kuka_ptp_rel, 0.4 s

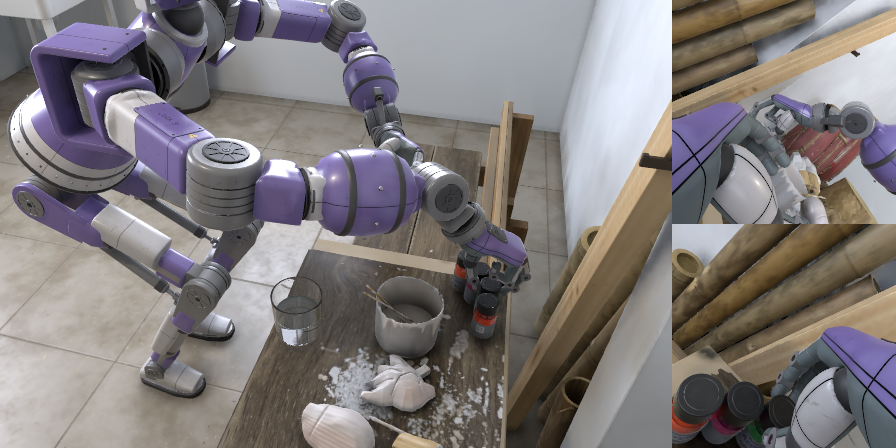R joints 130 37 -99 69 76 -44 24, 748 -200 290, 3 -2 -100, 97 25 2, 26, tips 15 25 124, 24 66 125, 6 67 125, -10 43 56. L joints 113 47 -102 103 54 22 105, 542 -34 361, -26 -97 0, -97 26 0, 50, tips 15 -14 124, 21 -79 125, 4 -79 125, -12 -79 121. Torso joints 160. Camera 677 -895 942, -20 75 -63, 97 26 0

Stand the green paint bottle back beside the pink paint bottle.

R: PTP_REL {A1 0.02, A2 0.02, A3 0.00, A4 0.06, A5 -0.04, A6 -0.02, A7 0.05}
R: GRIP(33.3)
R: SET_thumb({thumb_x -0.5, thumb_y -11.6, thumb_z 1.9})
R: SET_index({index_x 0.8, index_y 8.7, index_z 1.2})
R: SET_middle({middle_x 0.0, middle_y 7.4, middle_z 1.0})
L: GRIP(50.0)
